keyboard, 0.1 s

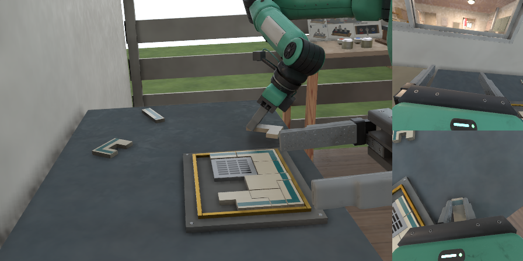R 130 368 983, -51 83 23, 42 0 91, 28. L 88 159 320, -100 7 -1, -1 7 100, 110. Base. Camera 414, -2 36 93, 100 5 0

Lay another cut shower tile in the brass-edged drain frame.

R> a8 r6 s17 q2 x11
